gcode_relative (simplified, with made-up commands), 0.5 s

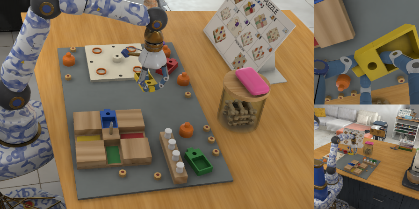R 505 -70 126, 1 -3 -100, 83 56 -1, 33, tips 0 -23 145, 28 15 147, -18 8 145. Base. Camera 17 -1304 1152, 30 71 -64, 94 -32 9

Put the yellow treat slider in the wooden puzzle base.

G91 G1 X-92.4 Y-34.5 Z2.9 A-1.1 B-2.3 C-37.4 S18.9
